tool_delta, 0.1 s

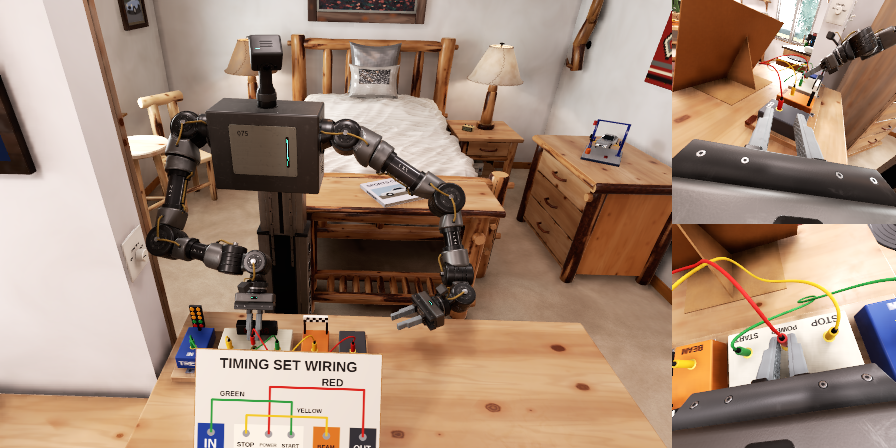R -218 869 841, -1 74 -68, -100 0 1, 12. L 196 834 875, -93 16 -33, -33 0 94, 30. Base. Camera 1796, 1 51 86, 100 -2 0

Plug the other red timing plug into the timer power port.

R495499504500500500488 L500500500 B500500500
